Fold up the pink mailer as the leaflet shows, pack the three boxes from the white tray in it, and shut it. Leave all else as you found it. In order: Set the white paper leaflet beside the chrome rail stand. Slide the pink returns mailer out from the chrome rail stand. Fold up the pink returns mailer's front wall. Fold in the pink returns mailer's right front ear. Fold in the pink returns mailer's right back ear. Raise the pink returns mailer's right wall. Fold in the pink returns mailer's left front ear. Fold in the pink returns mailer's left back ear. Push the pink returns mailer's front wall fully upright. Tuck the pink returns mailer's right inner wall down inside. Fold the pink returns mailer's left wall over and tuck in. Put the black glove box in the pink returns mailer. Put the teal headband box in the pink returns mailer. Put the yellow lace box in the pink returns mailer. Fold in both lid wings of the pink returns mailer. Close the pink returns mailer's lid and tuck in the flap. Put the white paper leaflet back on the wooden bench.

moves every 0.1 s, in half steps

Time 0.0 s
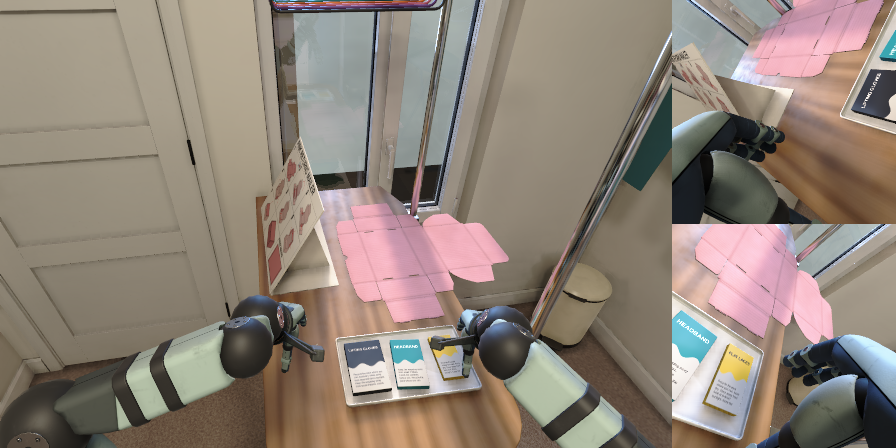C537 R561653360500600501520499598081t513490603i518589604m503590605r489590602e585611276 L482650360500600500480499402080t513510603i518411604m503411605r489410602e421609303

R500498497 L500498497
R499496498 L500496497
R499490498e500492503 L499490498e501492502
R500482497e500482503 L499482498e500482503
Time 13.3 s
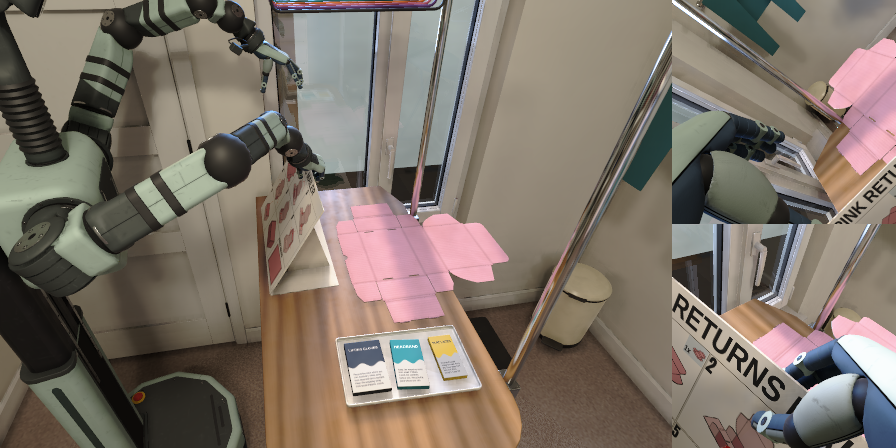C537 R480638491469587540590513542014t513526605i518552606m503552605r490552602e452577396 L464585515507600502402507481080t513510603i518411604m503411605r489410602e370549510

Rt500505500i500494500m500495500r500495500
Rt500505500i500494500m500495500r500494500
Rt500505500m500495500r500494500
Rt500505500i500499499m500495500r500495500
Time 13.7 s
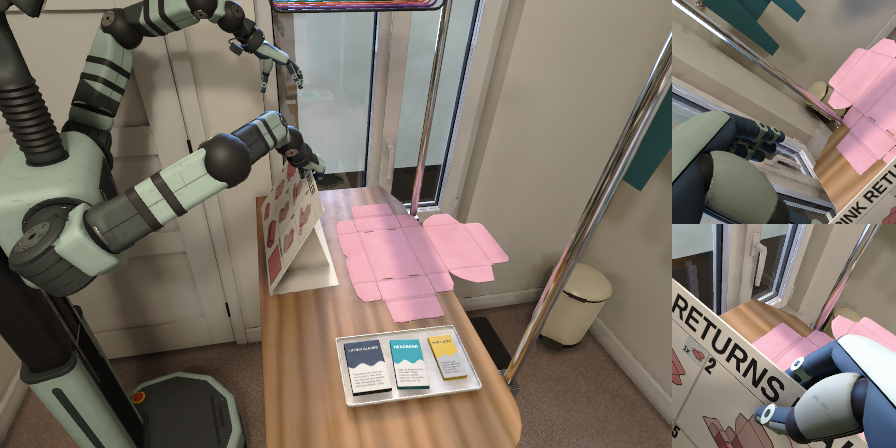C537 R480638491469587540590513542003t513531605i518548606m503546606r490546603e452577396 L465585515507600502402507481080t513510603i518411604m503411605r489410602e370549510

Rt500503499i500496499m500499500r500496500
Rt501513495i499489496m500497498r500496500
Rt502523488i499482493m500495496
Rt503528484i498479490m500493495
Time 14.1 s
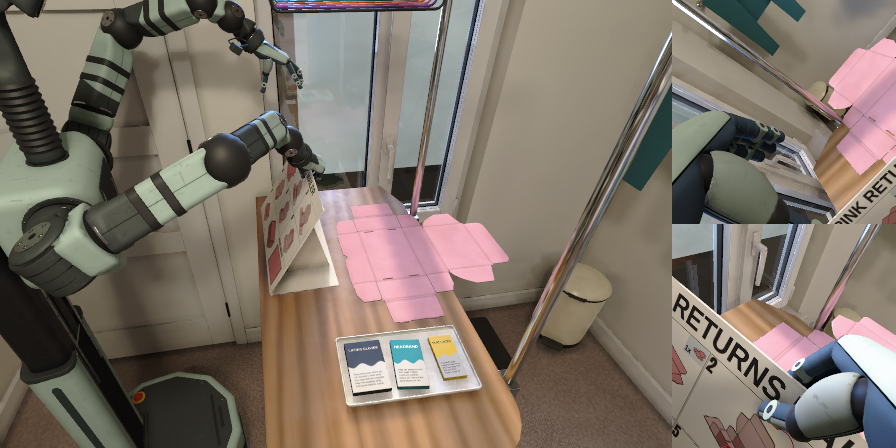C537 R480638491469587539590513542000t513534604i516547606m503543604r490541603e452577396 L464585515507600502402507481080t513510603i518411604m503411605r489410602e370549510

Rt502524488i500481492m501494497
R499498496t501517492i502484493m501495498r500499500
Rt500518492i500483493
Rt500522489i498481491m500495497
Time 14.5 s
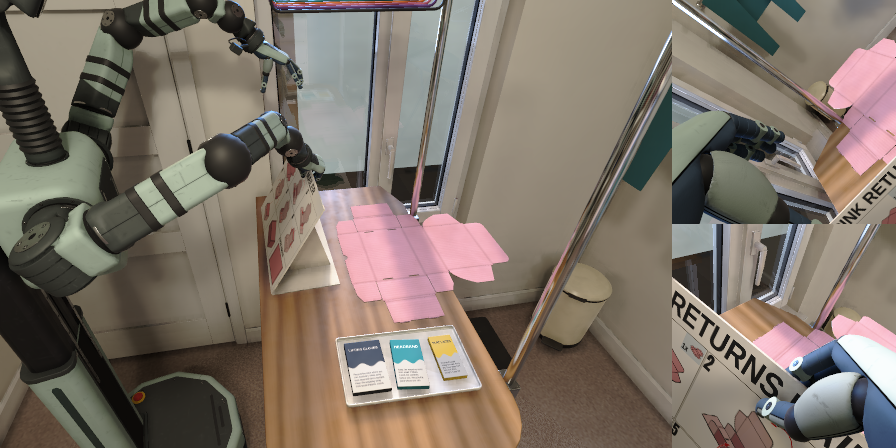C537 R480638491469587540590513541000t515535604i517546606m504542604r490539603e452577396 L465585515507600502402507481080t513510603i518411604m503411605r489410602e370549510

Rt499525487i497480490m500495497
Rt499518492i501484493m500496498
hold
Rt498519491
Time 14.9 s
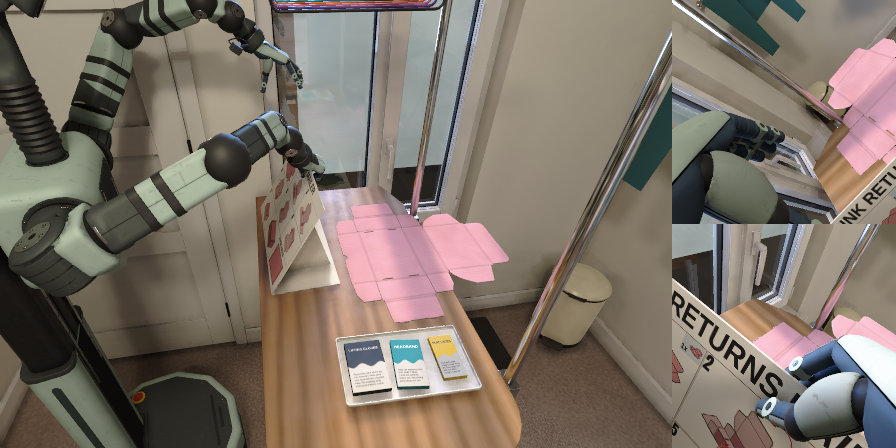C537 R480638491469587539590513541000t517534604i521546606m503542604r490539603e452577396 L464585515507600502402507481080t513510603i518411604m503411605r489410602e370549510

Rt498523489i496482492m501496498
Rt497526486i495481491m501496497
Rt498527485i495480490m501495497
hold
Rt498526486
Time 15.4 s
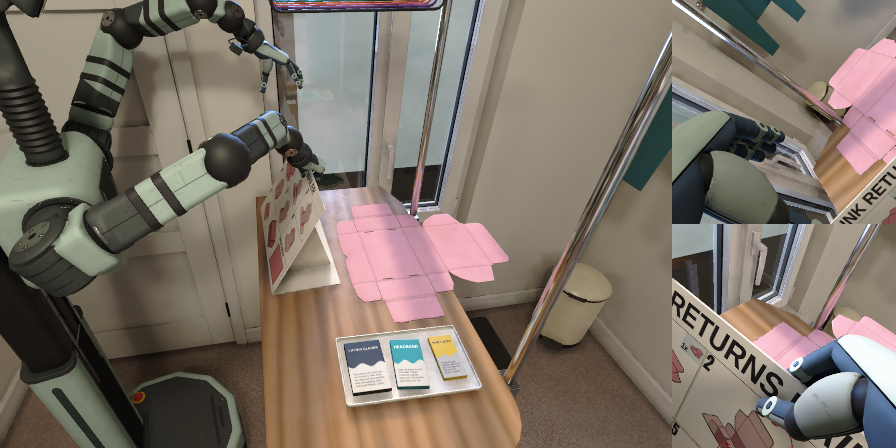C537 R480638491469587539590513542000t516536604i519546606m505542604r490539603e452577396 L464585515507600502402507481080t513510603i518411604m503411605r489410602e370549510

R498496494
R496496493
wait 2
Rt497525486i497479489
hold
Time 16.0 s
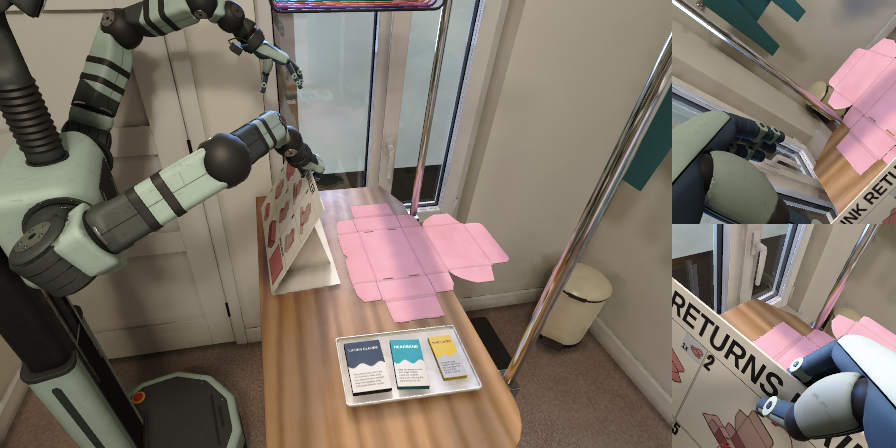C537 R480638491469587539590513542000t516535604i519546606m505542604r490539603e453577395 L464585515507600502402507481080t513510603i518411604m503411605r489410602e370549510

R493494495
R479488491
R464482489
R451476486t496523488i498480490m499495497
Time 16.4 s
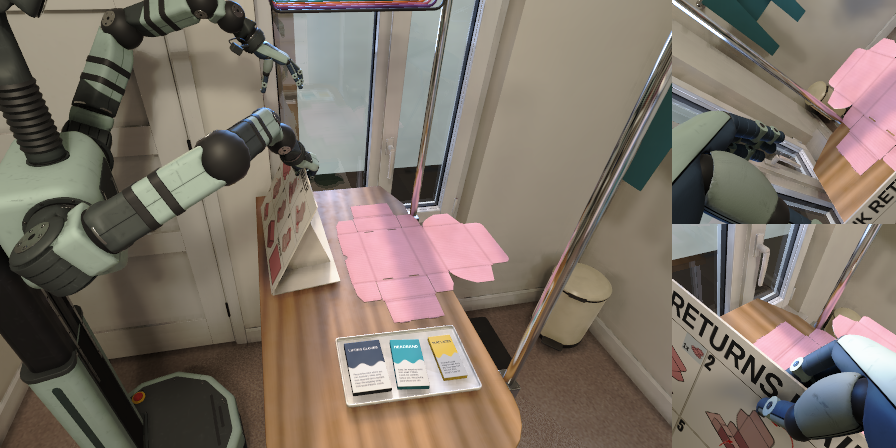C537 R476636490469587540590513542000t516536604i518546606m505542604r490539603e452575394 L465585515507600502402507481080t513510603i518411604m503411605r489410602e370549510

R442468484t494517492i498484493m499497499
R429460482t495518491i498483492m500496498r501496498
R436454484t497521489i499481491m501494497
R465452490t499525487i499481490r501495497
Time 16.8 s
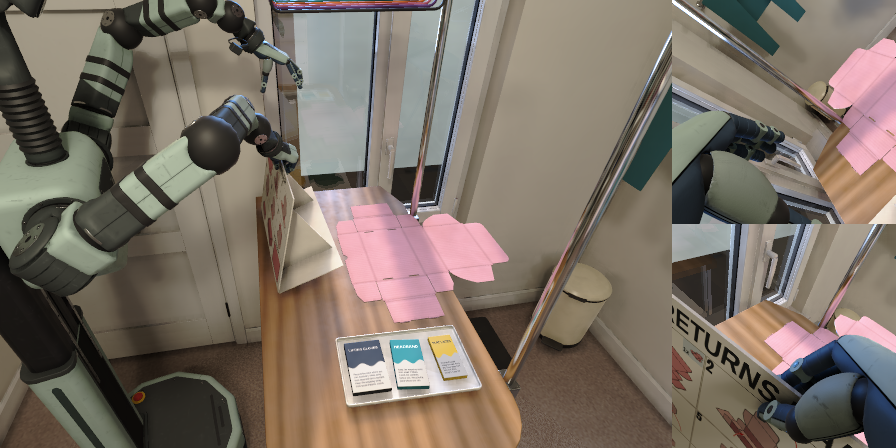C537 R463628487470587540590513542000t513534604i518544605m504543604r489540603e450567390 L464585515507600502402507481080t513510603i518411604m503411605r489410602e370549510

R489452496t499527486i498482491m500494497r501495497
R497454497t499528485
R499464496r501494497
R500478494
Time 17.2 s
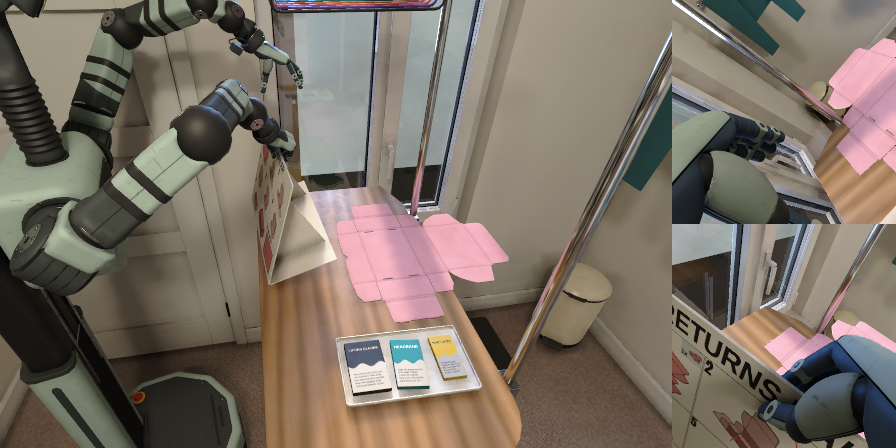C537 R462619487469587540590513542000t513534604i517544605m504542604r489539602e447563389 L465585515507600502402507481080t513510603i518411604m503411605r489410602e370549510

hold
Rr502497498
hold
R501496489500502500500
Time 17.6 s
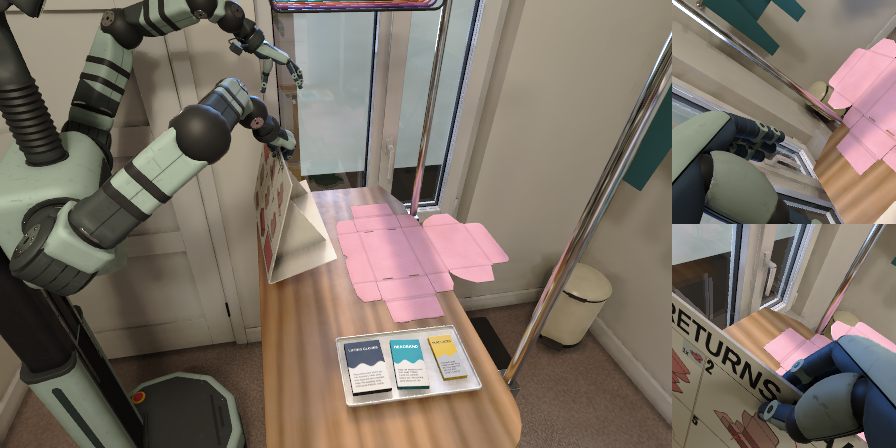C537 R462619487469587540590513542000t513534604i517544605m504542604r490540602e447563389 L464585515507600502402507481080t513510603i518411604m503411605r489410602e370549510

R505494469500504500500r501495497e512504477
R508492451500504500500
R510494441500504500500
R513492439500506500500
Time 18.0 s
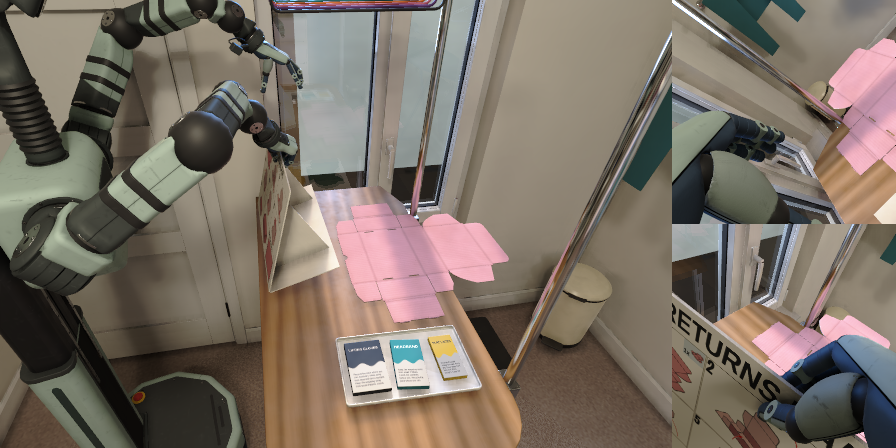C537 R464618477471587541591513538000t513534604i517544605m504542604r489539602e450562382 L465585515507600502402507481080t513510603i518411604m503411605r489410602e370549510

R515494437
R516494436500504500500
R518494435500504500500
R521494432500508500500
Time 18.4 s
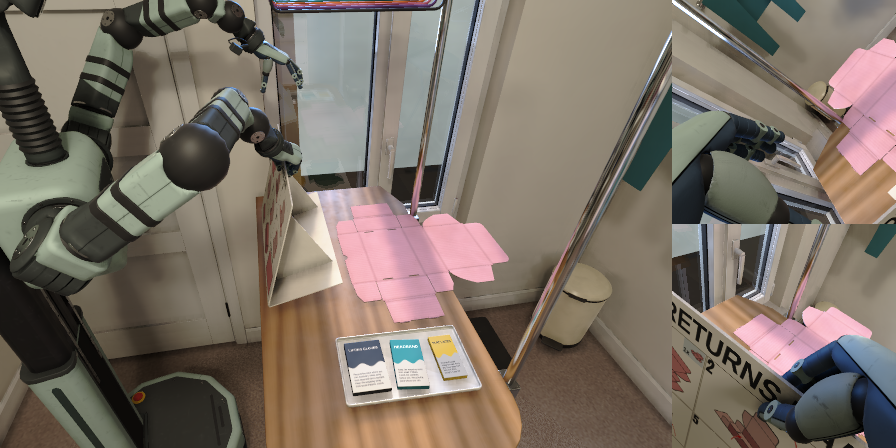C537 R468617465472587542593513536000t513534604i517544605m504542604r489539602e451562369 L464585515507600502402507481080t513510603i518411604m503411605r489410602e370549510

R522496428500512500500
R526496422500516500500
R530494419500516500500e500512436
R533494416500516500500
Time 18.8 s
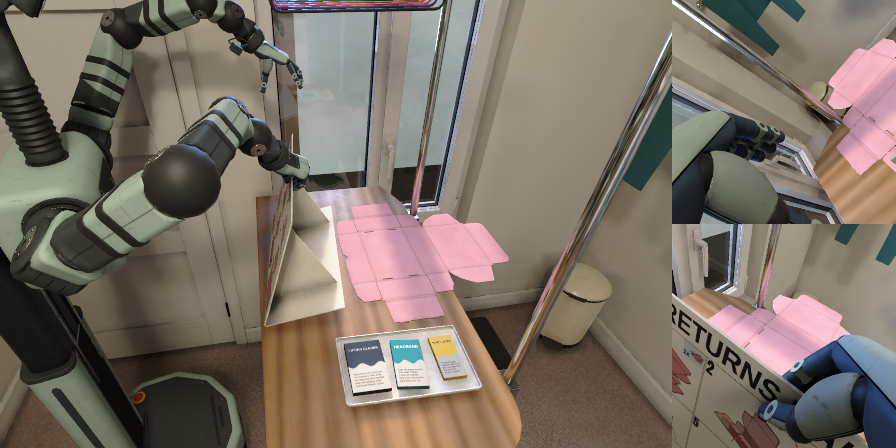C537 R475617447477586545596513524000t513534604i517544605m504542604r489539602e451563355 L464585515507600502402507481080t513510603i518411604m503411605r489410602e370549510

R536496413500516500500
R538498412500516500500
R538496412500516500500
R536496413498518501500
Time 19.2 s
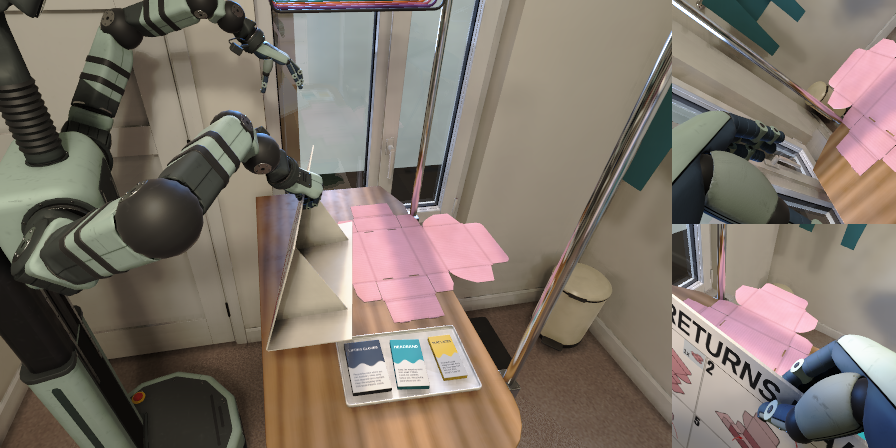C537 R484617429483586548598513512000t513534604i517544605m504542604r489539602e449566340 L465585515507600502402507481080t513510603i518411604m503411605r489410602e370549510

R535496415498518501500
R533498416500520500500e487526448
R533498416500526500500
R532498417500532500500
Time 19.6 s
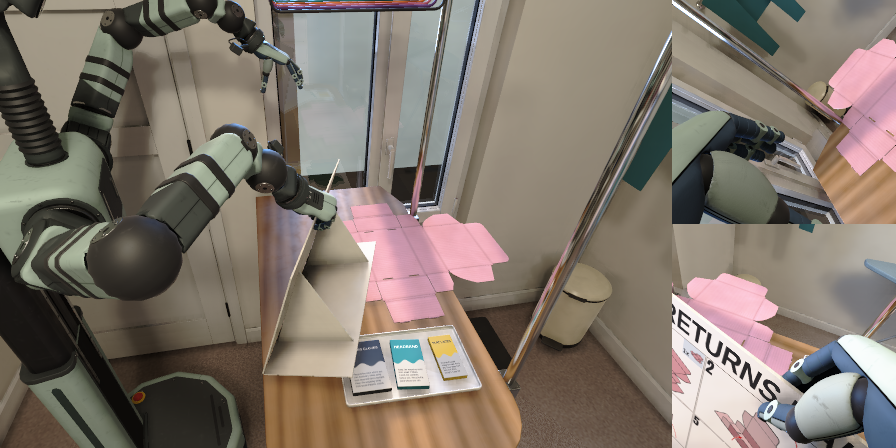C537 R493617411491586550599513495000t513534604i517544605m504542604r489539602e445570329 L465585514507600502402507481080t513510603i518411604m503411605r489410602e370549510

R529496417499534498500
R529496417499532498500
R529498417498532501500
R529498417500534500500e482502479
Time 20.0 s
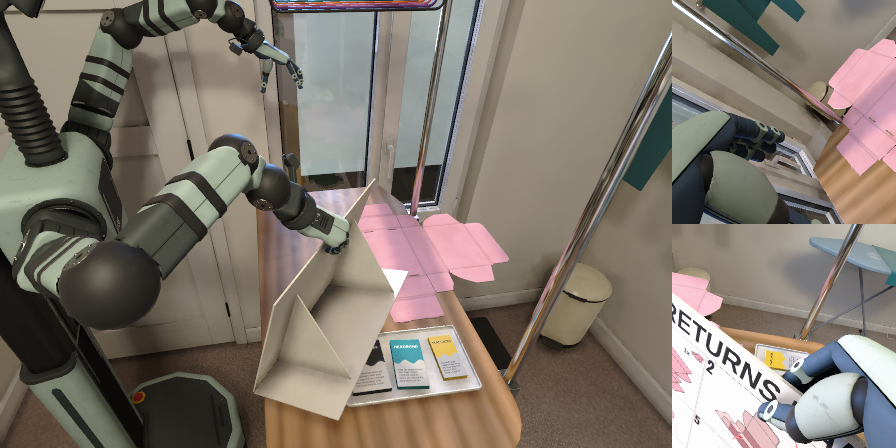C537 R500617393503586550595514471000t513534604i517544605m504542604r489539602e441573321 L465585514507600502402507481080t513510603i518411604m503411605r489410602e370549510

R529498420499534498500e477490483
R527496421499534498500e481492487
R527496421500534500500e488498489
R527496424500534500500e489494494
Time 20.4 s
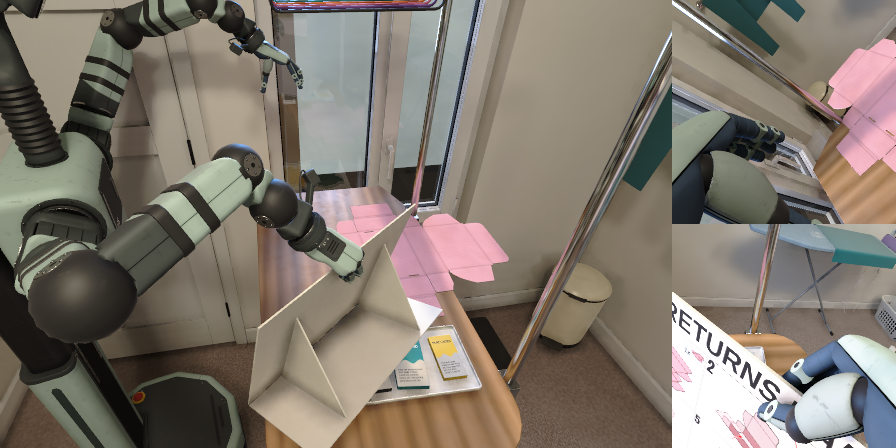C537 R508617375516586548584513448000t513534604i517544605m504542604r489539602e437572317 L465585514507600502402507481080t513510603i518411604m503411605r489410602e370549510

R525498428500534500500e493492498
R525498428499532498500
R525498428497530500500
R527498427498530501500e497492503
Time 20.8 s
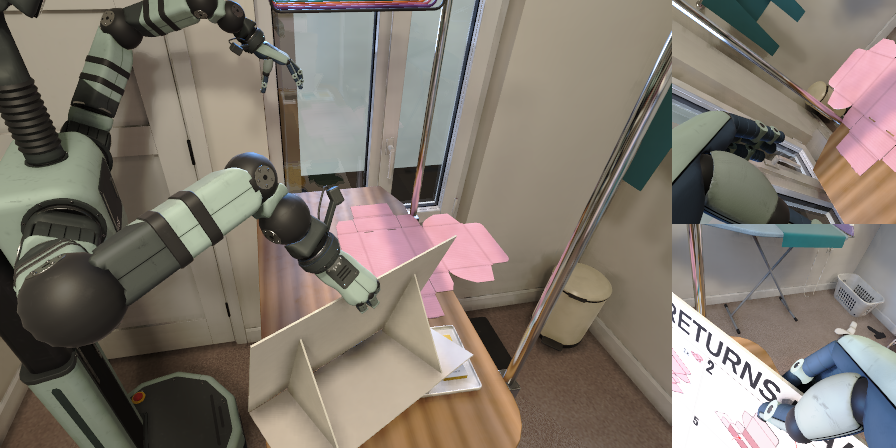C537 R514617360526587543570513430000t513534604i517544605m504542604r489539602e435572316 L465585514507600502402507481080t513510603i518411604m503411605r489410602e370549510

R527498424500530500500e497490505
R525498428499530498500
R522498434499530498500
R518500445500528500500
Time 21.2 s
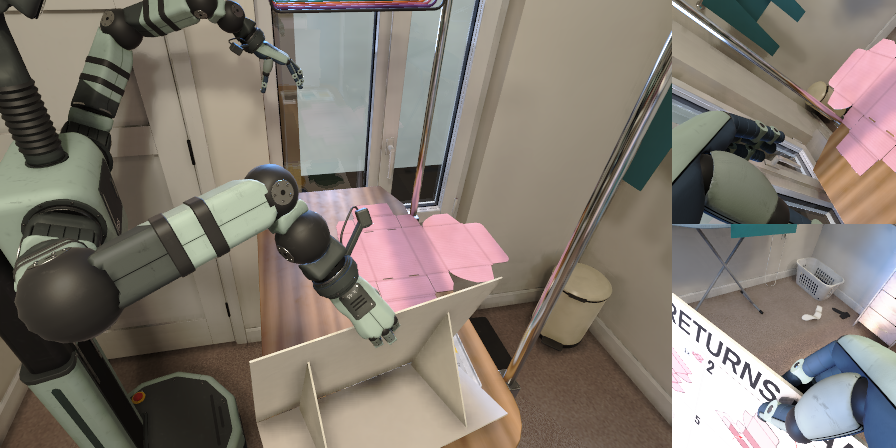C537 R520617346534586537555513418000t513534604i517544605m504542604r489539602e435571316 L465585514507600502402507481080t513510603i518411604m503411605r489410602e370550510

R516502460500528500500e512482524
R510504475499526498500e512476529
R504504489499520498500e512480526
R499508496500514500500e511486522
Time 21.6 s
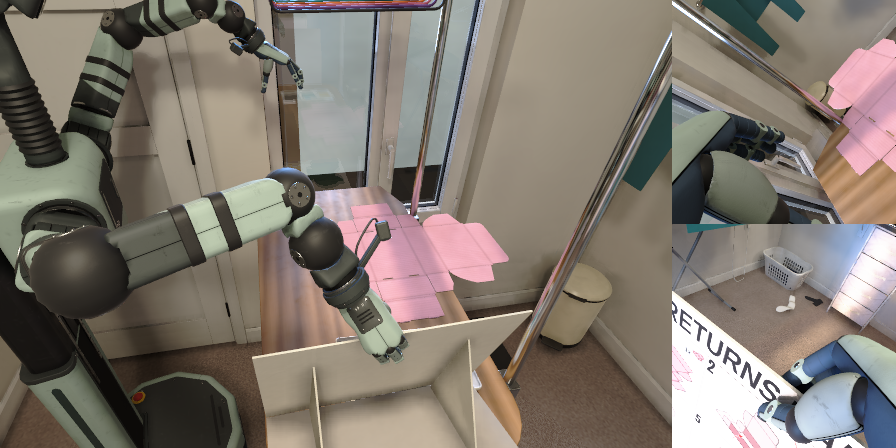C537 R524619339541586529538513408000t513534604i517544605m504542604r489539602e437567321 L465585514507600502402507481080t513510603i518411604m503411605r489410602e370549510

R500512497500512500500e511490519 L496498501499500498500
R499510498500510500500e512494516
R497504500e506498510
Re502498506
